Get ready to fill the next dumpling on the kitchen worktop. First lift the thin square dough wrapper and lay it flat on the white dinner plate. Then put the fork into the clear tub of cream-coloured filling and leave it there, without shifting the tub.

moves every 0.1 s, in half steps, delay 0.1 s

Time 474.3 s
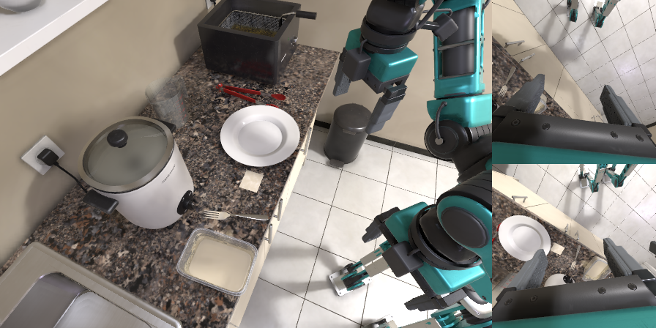C558 R545592337500600500536500407094e593559388 L550614273500600500536500407094e585571209

hold
R500494500 L500494500
R500480500e500482500 L500480500e500482500
R500466500e500464500 L500464500e500464500
R500460500e500458500 L500460500e500458500
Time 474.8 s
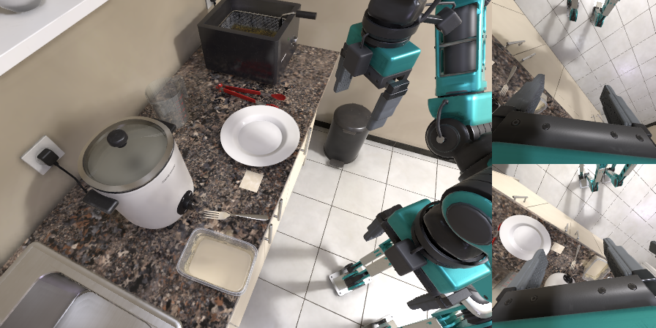C558 R545589337500600500536500407094e593557388 L550611273500600500536500407094e586569209

R500464500e501462502 L500464500e499462498
R500474500e499472503 L500476500e499472498
Re501488502
hold
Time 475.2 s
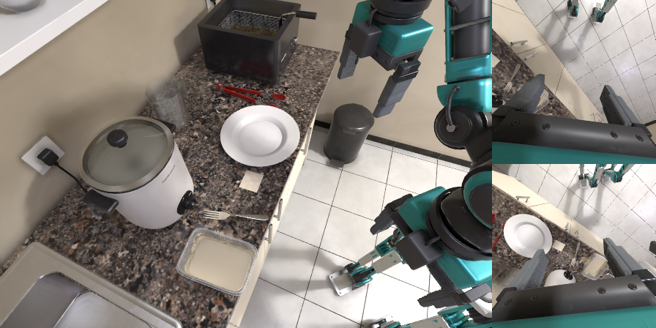C558 R545582337500600500536500407094e593549388 L550604273500600500536500407094e585561209

hold
hold
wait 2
R496504502
R489510505498504501500e490510508
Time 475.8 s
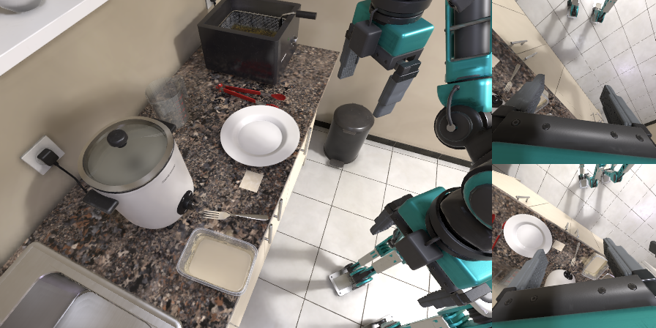C558 R545582337500600500536500407094e593548388 L550604273500600500536500407094e585561209

R479516507497506503500e481520517
R472522510495508504500e474528522
R463530511493512505500e470536526
R457538511490514506500e465548530
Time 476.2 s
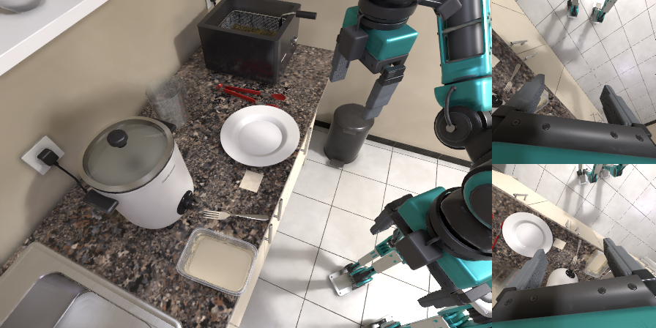C558 R540586339498600497530498405094e588555393 L550604273500600500536500407094e585561209

R451544512488518507500e462558533
R446552512486522508500e460566534
R444558512486524508500e460576534
R444562511484526509500e463586531
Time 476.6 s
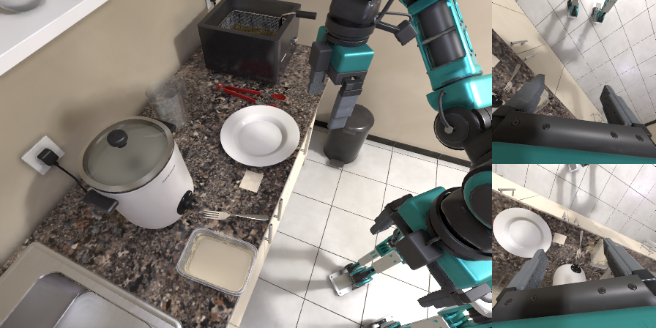C558 R530595341492599489518491402094e581565399 L550604273500600500536500407094e585561209

R442566507480528508500e468594526
R444570506477530507500e472600522
R448570506477534507500e479604517
R452570505479536507500e488604514
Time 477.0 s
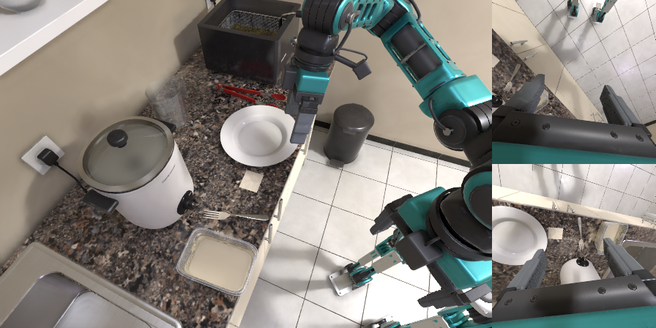C558 R516612343482595476495474404094e573592406 L550604273500600500536500407094e585561209

R457570505478536505500
R461566505477536503500
R467562505477534503500
R473558507480532504500
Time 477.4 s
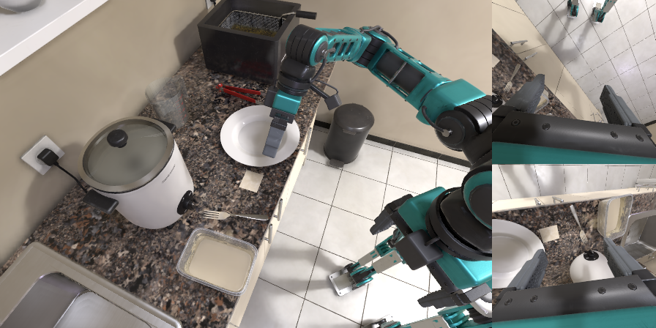C558 R507626344472590467472460413094e572608406 L550604273500600500536500407094e585561209

R477552507481532501500e518574492
R483546507485528500500e518556492
R488538507487524501500
R492530506489520500500
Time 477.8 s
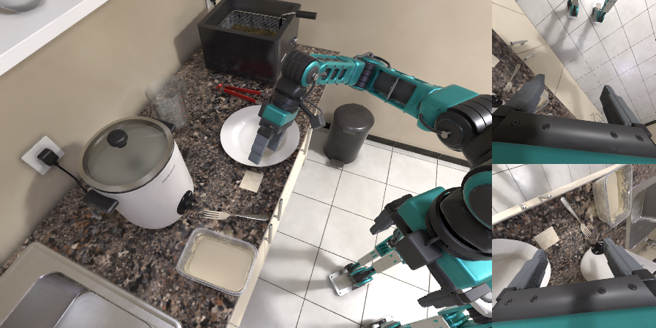C558 R502639346461584462452447430094e577629404 L550604273500600500536500407094e585561209

R495522504494514500500
R496512502496508502500
R498504501
hold
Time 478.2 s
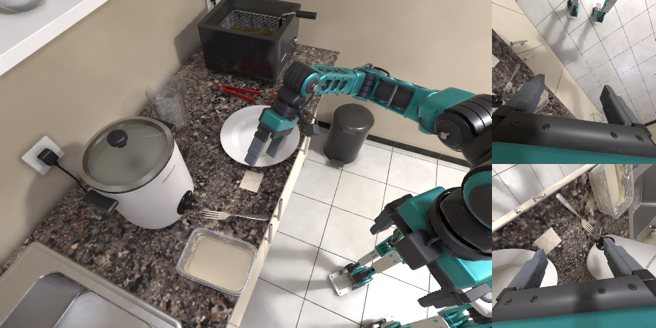C558 R501643347457582462446443438094e579633403 L550604273500600500536500407094e585561209

hold
R484522504497504499460
R469548509494510500460
R462566512490516502460
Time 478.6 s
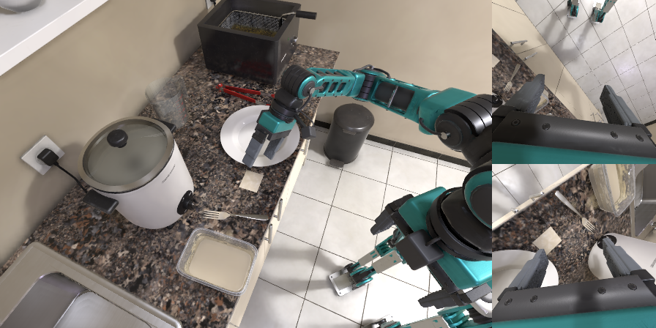C558 R498646347457582462445442440087e579633403 L550604273500600500536500407094e585561209

R462576512488520503460
R469574509491518504460
R479568507493514503461e518542482
R489554505494508502500
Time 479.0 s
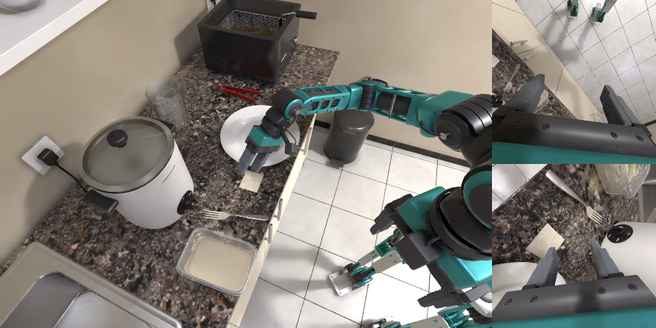C558 R491662350450578462439437452051e582641400 L550604273500600500536500407094e585561209

R496540502498504501500
R500520500
R500506500
hold
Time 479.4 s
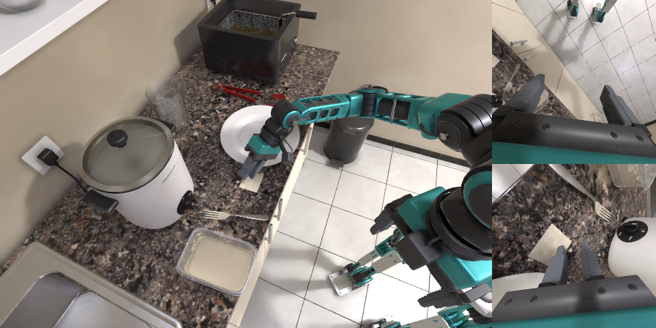C558 R490670350449577462438436455026e584646398 L550604273500600500536500407094e585561209

hold
R499514498
R497526497
R497526499
R500520500
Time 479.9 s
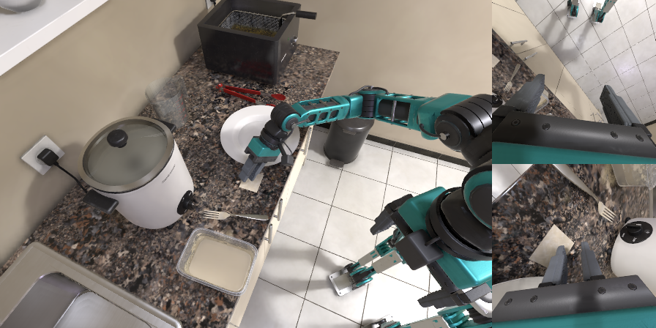C558 R489673350449577462438436455026e584647397 L550604273500600500536500407094e585561209

R502516499
R504512498
R517508493
R533508486
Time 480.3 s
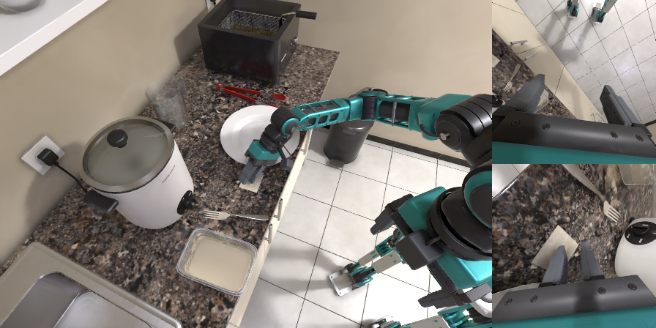C558 R490676349448577462438436455025e585648397 L550604273500600500536500407094e585561209

R550508479
R560508473
R562508472e546516496
R559508475e543516495
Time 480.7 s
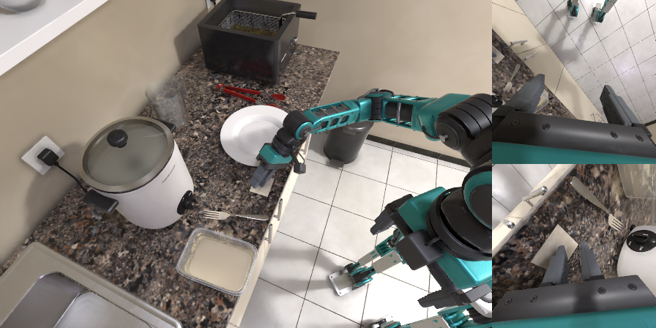C558 R499676345448576462439435455025e593649397 L550604273500600500536500407094e585561209

R552508478e537510495
R539508484
R522508491
R509508496
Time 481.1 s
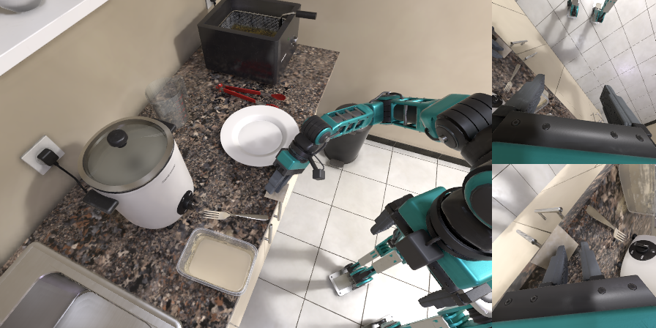C558 R509676341447576462439435455025e601652396 L550604273500600500536500407094e585561209

hold
hold
R504500498
R506492500
R518490508
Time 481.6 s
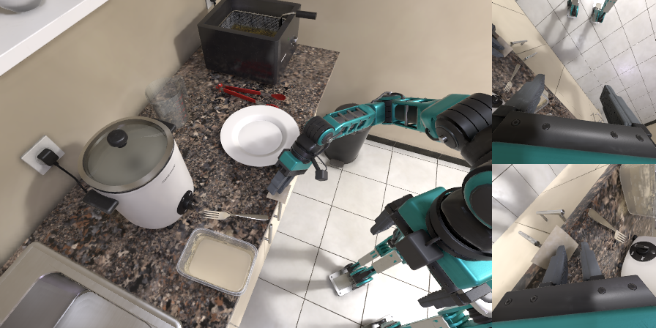C558 R511675340448577462438436455026e601652396 L550604273500600500536500407094e585561209

R532494515
R540498518
R542500517
R542502517
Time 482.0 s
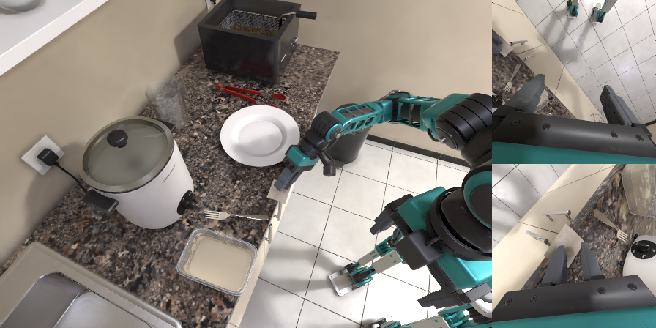C558 R517674343448577462438436455026e608651397 L550604273500600500536500407094e585561209

R539504516
R528520510
R512534504
R494530496
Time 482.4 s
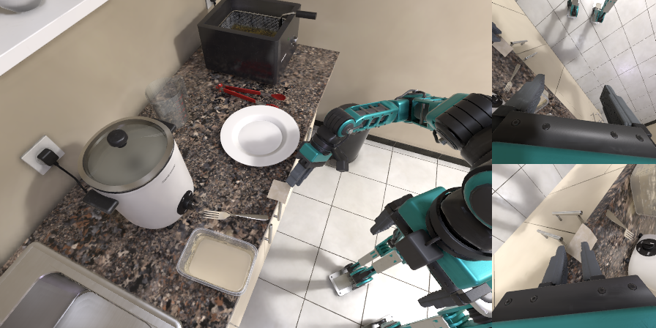C558 R525676346448577462438436455026e619651395 L550604273500600500536500407094e585561209

R484516492
R487506495
R495500498
hold
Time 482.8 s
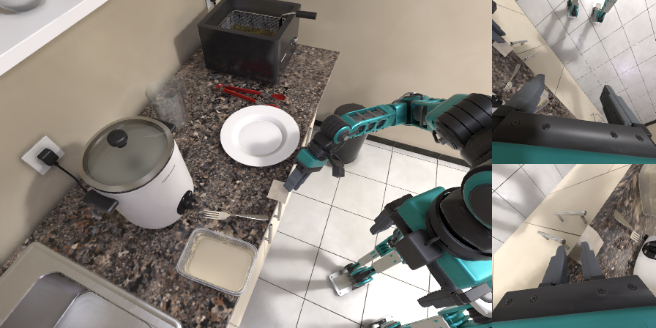C558 R523680345448577462438436455026e618652394 L550604273500600500536500407094e585561209

R500500500500500500474
hold
hold
hold
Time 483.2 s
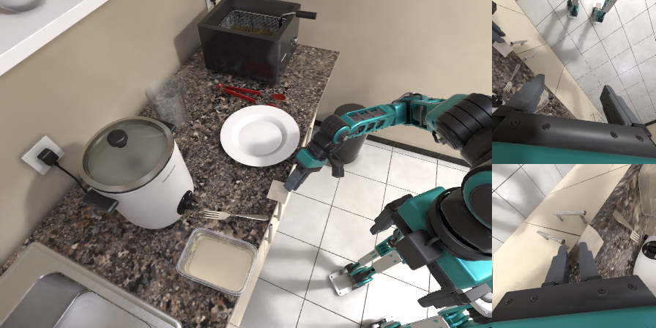C558 R523680345448577462438436455016e617652394 L550604273500600500536500407094e585561209

hold
hold
hold
hold
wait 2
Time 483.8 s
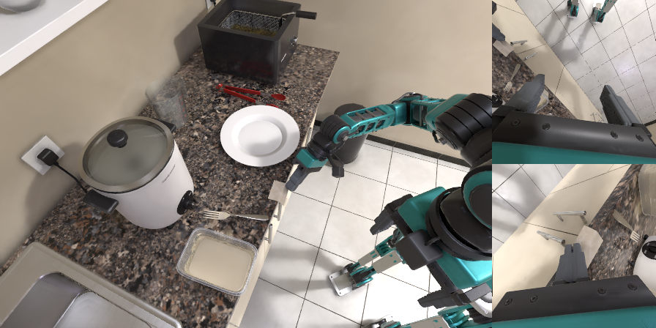C558 R523680345449577462438436455001e617652394 L550604273500600500536500407094e585561209

hold
hold
hold
hold
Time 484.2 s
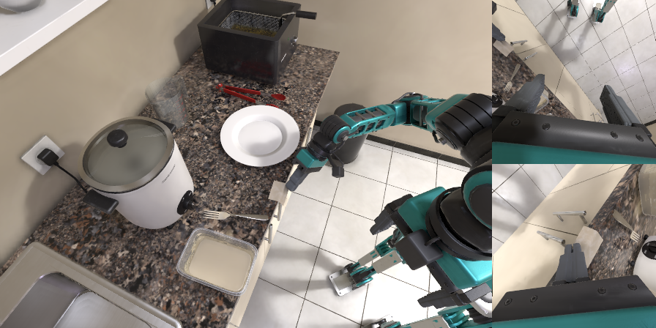C558 R523680345449577462438436455001e617652394 L550604273500600500536500407094e585561209

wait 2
R498480501
R495458504
R492436508
R489422511
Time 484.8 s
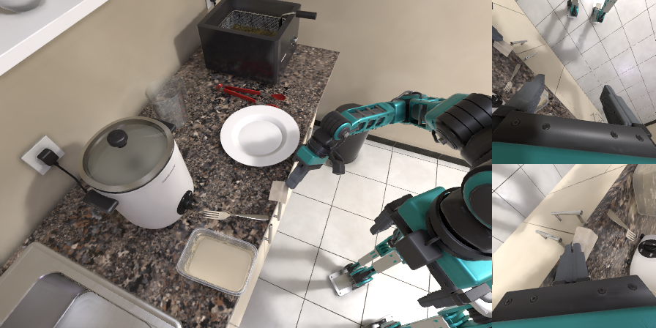C558 R522676345448577462438436455001e616651396 L550604273500600500536500407094e585561209

R485414517
R478414524
R463428541
R450450556
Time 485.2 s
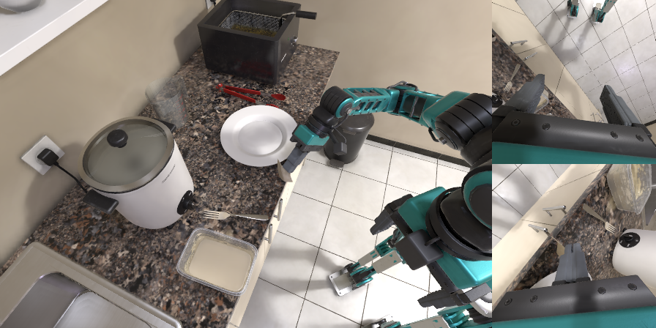C558 R519657349448577462438436455001e607646401 L550604273500600500536500407094e585561209

R441474566
R437494572
R437506572
R440514569
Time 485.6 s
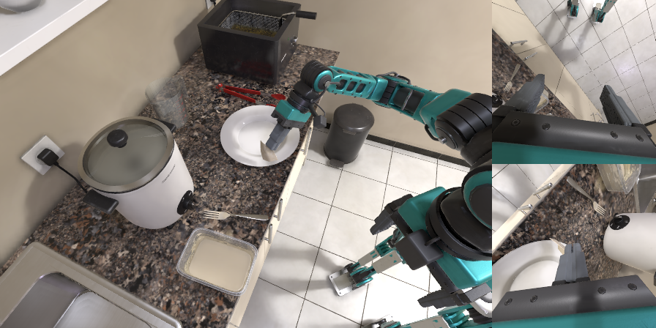C558 R506650364449577462438436455001e598640404 L550604273500600500536500407094e585561209

R446518564
R451518555
R459518547
R465518541
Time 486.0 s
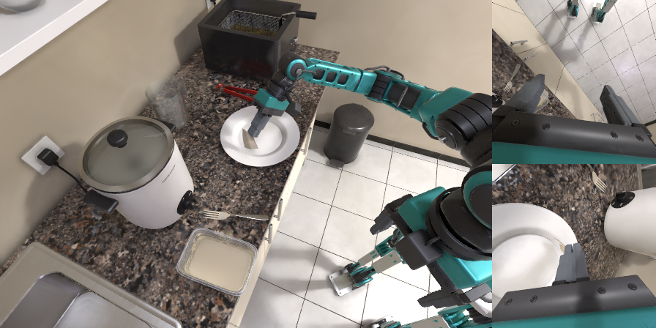C558 R494654378449577462438436455001e591636405 L550604273500600500536500407094e585561209

R474514530
R481510523
R490506513
hold
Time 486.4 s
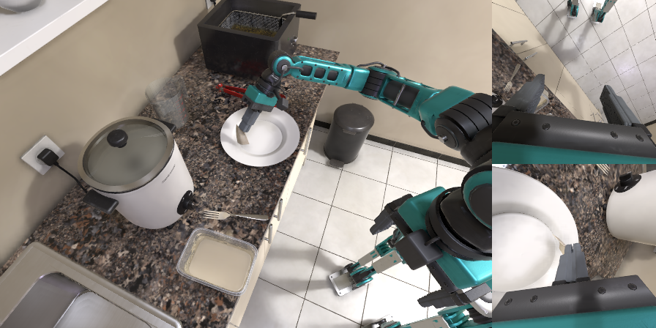C558 R488657385449577462438436455001e587634405 L550604273500600500536500407094e585561209

hold
hold
hold
hold
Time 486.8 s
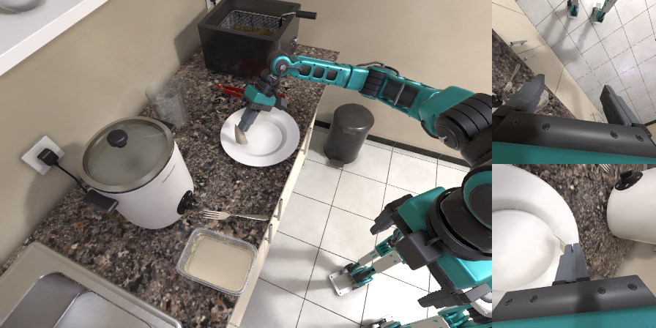C558 R488657385449577462438436455001e587633405 L550604273500600500536500407094e585561209

hold
hold
hold
hold
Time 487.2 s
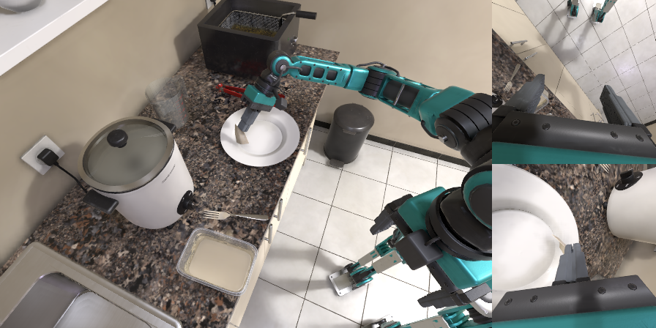C558 R488657385449577462438436455001e587633405 L550604273500600500536500407094e585561209

hold
hold
hold
hold
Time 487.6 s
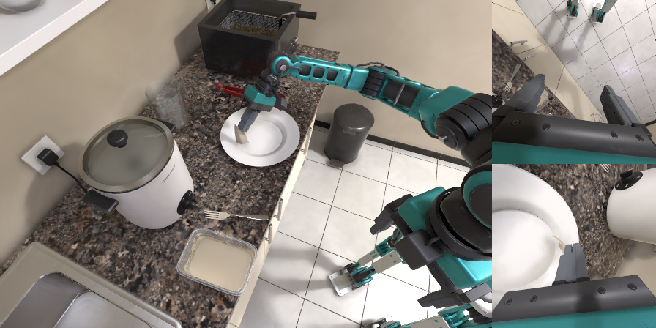C558 R488657385449577462438436455001e587633405 L550604273500600500536500407094e585561209

hold
hold
hold
hold
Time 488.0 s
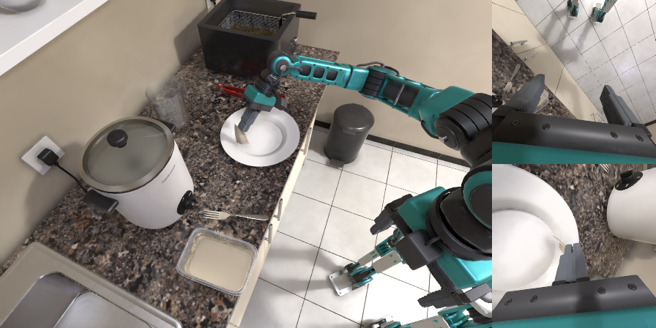C558 R488657385449577462438436455001e587633405 L550604273500600500536500407094e585561209

hold
hold
hold
R514508507
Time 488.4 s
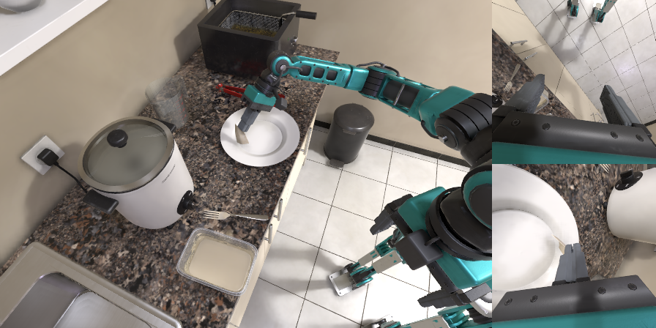C558 R488657385449577462438436455001e587633405 L550604273500600500536500407094e585561209

R530516514
R537520517
R538520519
R539520521
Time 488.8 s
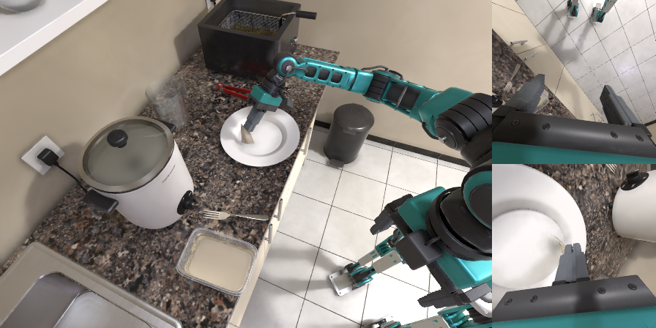C558 R493660388448577462438436455001e592637404 L550604273500600500536500407094e585561209

R541520520
R538520519
R536522518
R530522516
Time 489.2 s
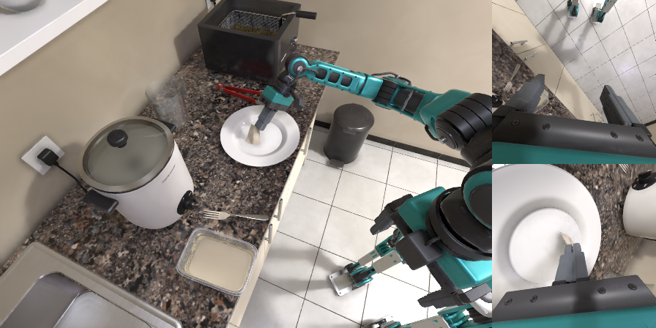C558 R502664392448577462438436455001e600642403 L550604273500600500536500407094e585561209

R525520513500500500521
R514512507
hold
hold
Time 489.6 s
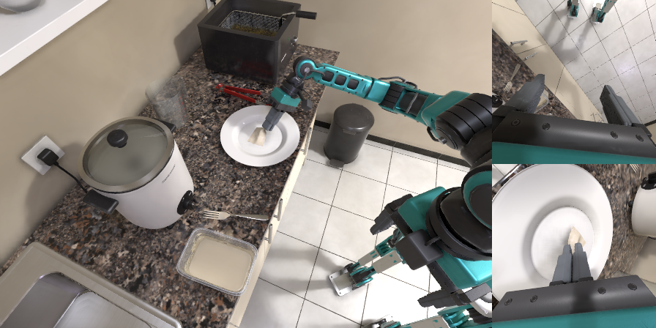C558 R507668395448577462438436455010e605645401 L550604273500600500536500407094e585561209

hold
hold
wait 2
R517490504500500500506
R529480501
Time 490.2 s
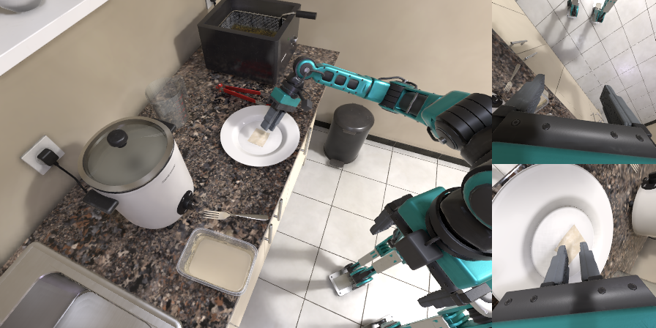C558 R507668395448577462438436455022e605645401 L550604273500600500536500407094e585561209

R510472466499502498500
R482468432497510497500
R471474425491526493500
R475484435484544487500
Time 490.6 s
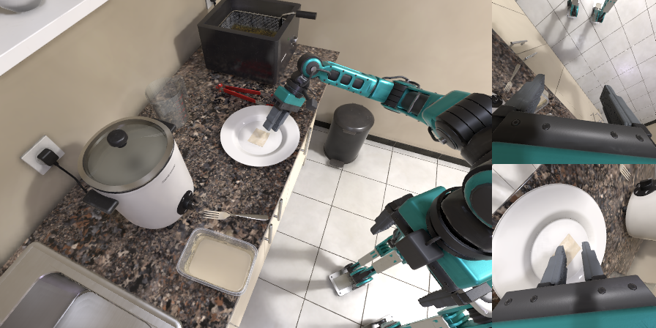C558 R508662388448577463436436458028e606644401 L550604273500600500536500407094e585561209

R478490442481552486500
R478496446479556485500e472504496
R478500448479558485500e466504497
R480502448480558484500
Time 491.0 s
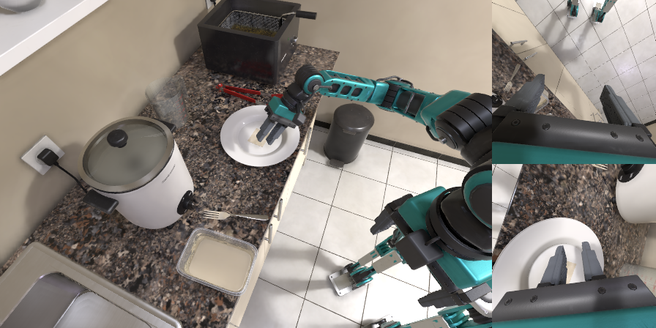C558 R503660374444578473420441494028e601644402 L550604273500600500536500407094e585561209

R482502447479558485500
R483502449479558485500
R481504449478558483500
R482504447478558483500e429482491
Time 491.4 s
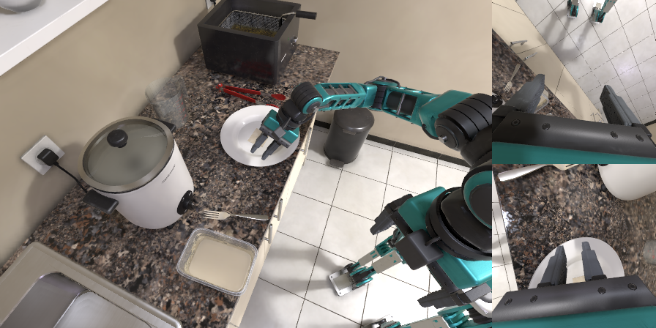C558 R499661363444582486421453538028e590642402 L550604273500600500536500407094e585561209

R482504447479558485500e428486483
R484502446479556485500e428496472
R485504448479556485500e429514456
R485506448479558485500e431530440
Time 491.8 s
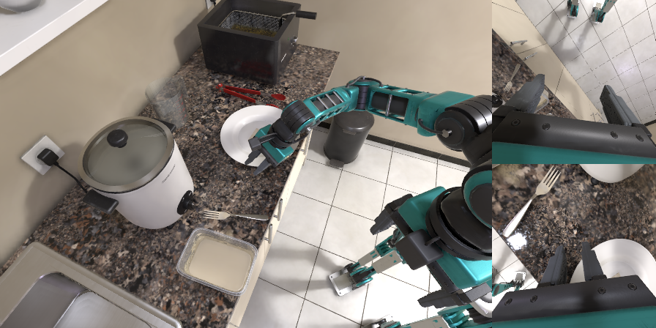C558 R494661350452588497446473579028e570640395 L550604273500600500536500407094e585561209

R485504443478558483500e433524437
R484502442480556484500e434502445
R483504438480554484500e439488452
R481506434481552486500e443484452
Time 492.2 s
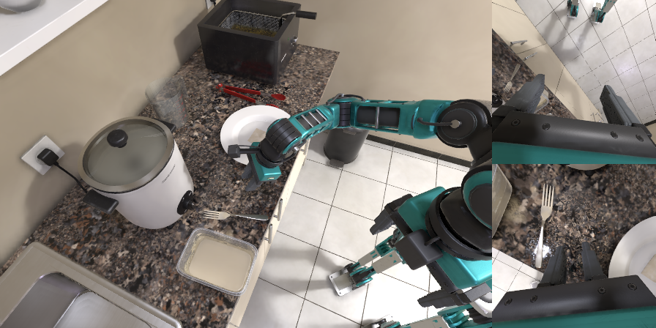C558 R491662337463593502484491598028e555642382 L550604273500600500536500407094e585561209

R479516435487536490500e454486458
R480526441492518497500e468490466
R488532462496506500500e487500479
R495532483498502501500
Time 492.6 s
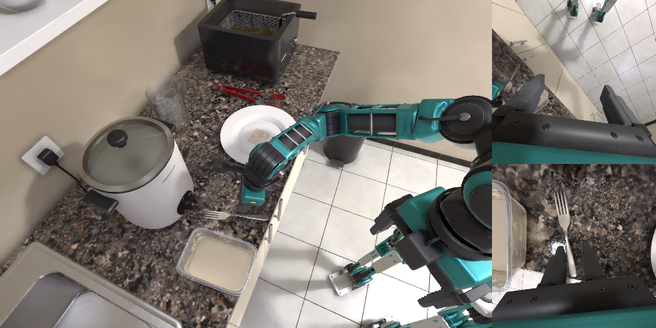C558 R487666324470595502506499600028e548640375 L550604273500600500536500407094e585561209

R498522494
R499508498
hold
hold
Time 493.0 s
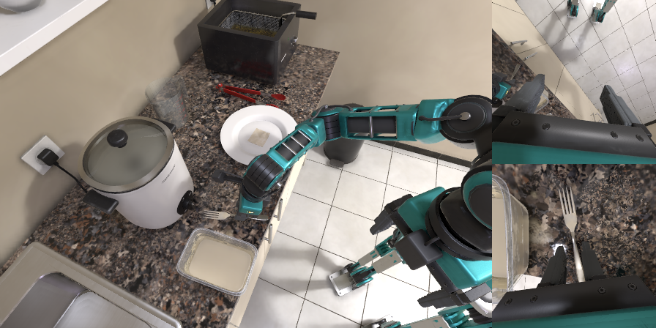C558 R486671322470595502507500600028e548641374 L550604273500600500536500407094e585561209

R501516502
R501532502500498500500
R499534503
R499528503
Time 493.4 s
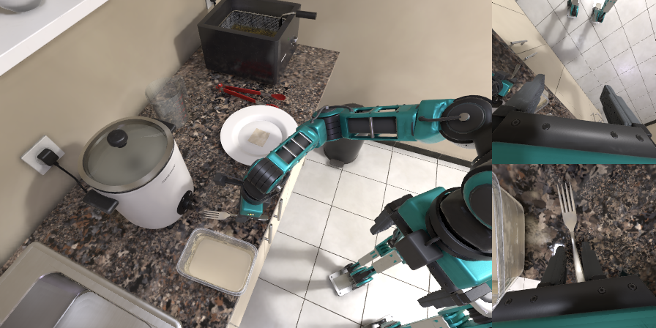C558 R486675322470595502506500600028e549642375 L550604273500600500536500407094e585561209

R501516502
hold
hold
R500500500500500500472
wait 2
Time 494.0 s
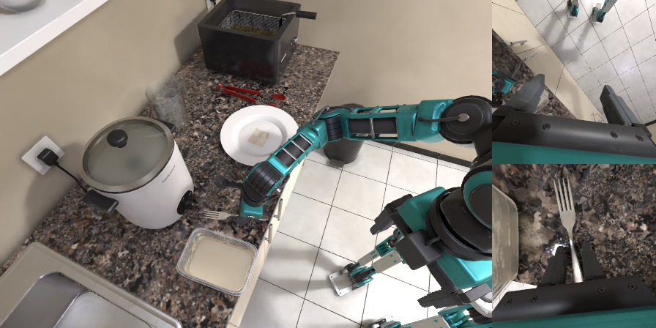C558 R486678323470595502506500600028e551643375 L550604273500600500536500407094e585561209

hold
hold
hold
hold
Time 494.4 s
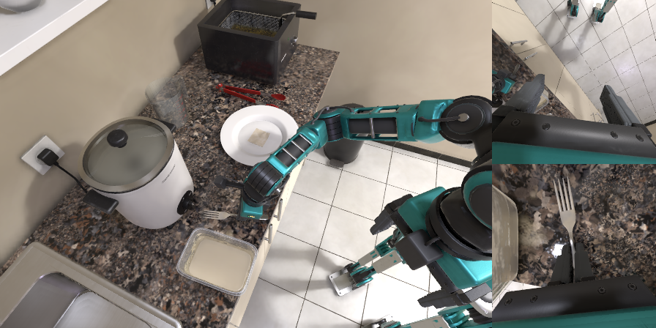C558 R486678323470595502506500600009e551643375 L550604273500600500536500407094e585561209

hold
R499478498
R500456496
R500436496500498494500
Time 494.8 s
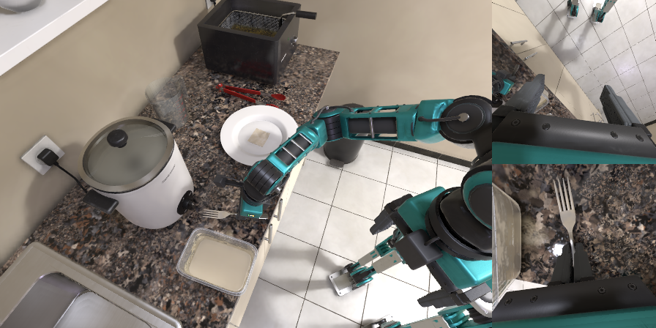C558 R486675322470595502506500600009e550643375 L550604273500600500536500407094e585561209

R501422493501496487500e463454489
R502414484500494480500e452432483
R500414474500490474500e449424471
R496430450500488470500e445424445
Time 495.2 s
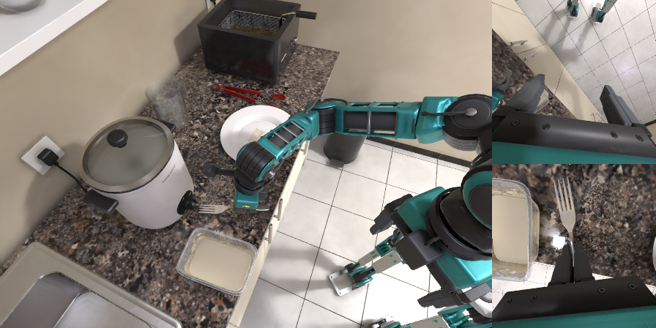C558 R486657320481598501502499600009e542633372 L550604273500600500536500407094e585561209

R494450429502490469500e447428425
R491470417500490470500e456436415
R490484413499490472500e467442410
R489494422500492478500e476450412
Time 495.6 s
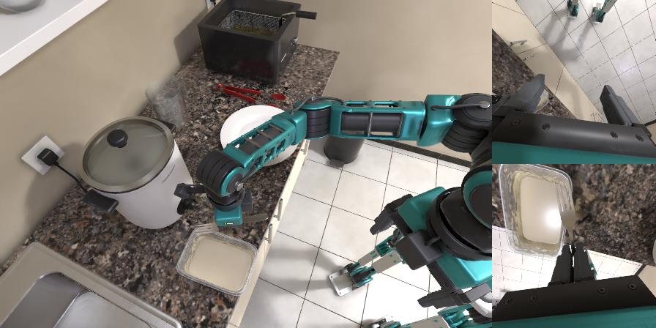C558 R485648304505600501493499600009e531617357 L550604273500600500536500407094e585561209

R489498433500494485500e487458423
R490502446e492466440
R489502459499500498500
R494500476
